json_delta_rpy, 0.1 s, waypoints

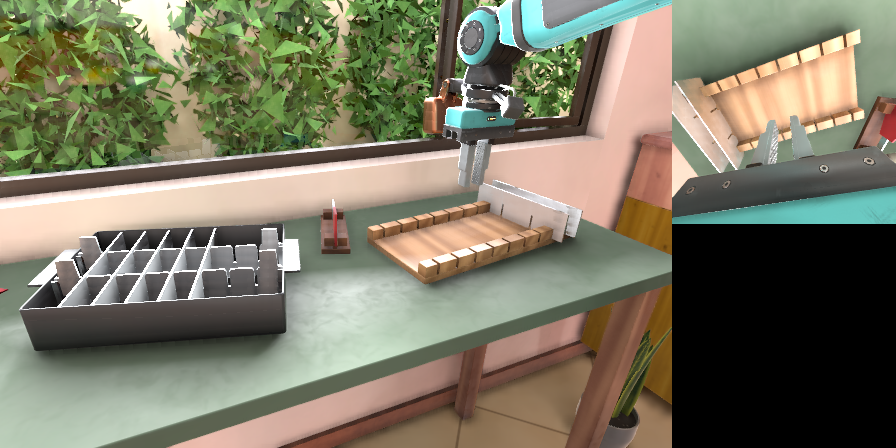R 591 -61 887, 0 1 -100, 18 98 1, 18. Camera 153 513 1103, 76 -50 -41, -55 -84 0

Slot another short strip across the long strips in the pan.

{"arm": {"position": {"x": -16.8, "y": -96.1, "z": -4.3}, "rotation": {"roll": -0.5, "pitch": 0.0, "yaw": 3.8}}}
